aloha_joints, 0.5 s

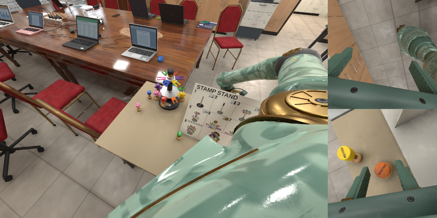R joints 71 78 -115 71 114 -86 6, 211 -642 843, -51 -15 -85, -27 96 0, 50. L joints 121 2 56 113 1 135 1, 170 502 1313, 0 0 -100, 0 -100 0, 110. Torso joints 393. Base. Head -37 53. Camera 108 -44 1422, 49 -36 -79, -60 -80 0
[2.105, 0.033, 0.978, 1.975, 0.024, 2.354, 0.017, 1.00, 1.237, 1.370, -2.006, 1.247, 1.982, -1.503, 0.104, 0.45, 0.393, 0.000, 0.000, 0.000, -0.638, 0.919]

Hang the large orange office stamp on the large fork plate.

[2.105, 0.032, 0.977, 1.975, 0.023, 2.354, 0.017, 1.00, 1.236, 1.369, -2.006, 1.245, 1.983, -1.503, 0.103, 0.15, 0.393, 0.000, 0.000, 0.000, -0.637, 0.919]
